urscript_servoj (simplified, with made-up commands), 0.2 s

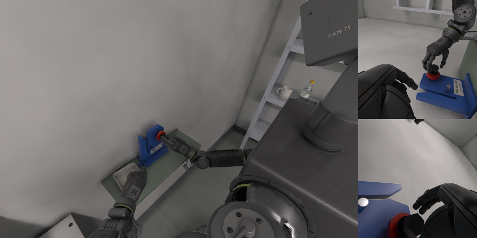R joints 1 25 -41 93 36 40 -68, 499 -80 138, 100 -1 0, 1 69 73, 50, tips 13 8 104, 20 71 105, 6 71 105, -8 34 55, -18 33 50. L joints 73 67 -124 117 -109 -34 132, 428 143 144, 70 -42 -58, 0 81 -58, 44, tips 13 0 105, 13 -78 106, 5 -37 62, -9 -34 56, -18 -33 50. Torso joints 793. Base. Camera 115 325 715, 48 -62 -62, -75 -66 7
right: servoj([0.0190, 0.4305, -0.7091, 1.6157, 0.6332, 0.7030, -1.1836])
right: rq_move(96)
right: set_thumb([0.013, 0.008, 0.104])
right: set_index([0.020, 0.071, 0.105])
right: set_middle([0.006, 0.071, 0.105])
right: set_ring([-0.008, 0.034, 0.055])
right: set_little([-0.018, 0.033, 0.050])
left: servoj([1.2663, 1.1767, -2.1701, 2.0421, -1.9096, -0.5880, 2.3069])
left: rq_move(115)
left: set_thumb([0.013, 0.000, 0.105])
left: set_index([0.013, -0.078, 0.106])
left: set_middle([0.005, -0.037, 0.062])
left: set_ring([-0.009, -0.034, 0.056])
left: set_little([-0.018, -0.033, 0.050])
set_torso([0.793])
set_base([0.000, 0.000, 0.0000])

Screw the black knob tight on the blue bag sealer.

right: servoj([-0.0314, 0.5081, -0.6110, 1.8324, 0.5278, 0.2180, -1.5033])
right: rq_move(94)
right: set_thumb([0.013, 0.007, 0.104])
right: set_ring([-0.008, 0.034, 0.054])
set_base([0.000, 0.000, -0.0002])
